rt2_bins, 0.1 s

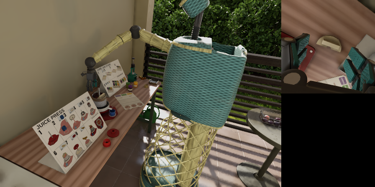R 807 47 127, -1 1 -100, 23 -97 -1, 86. Base. Camera -10 1092 774, 29 -84 -47, -93 -37 8

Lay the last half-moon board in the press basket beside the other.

0 129 126 121 128 128 128 59 128 128 128
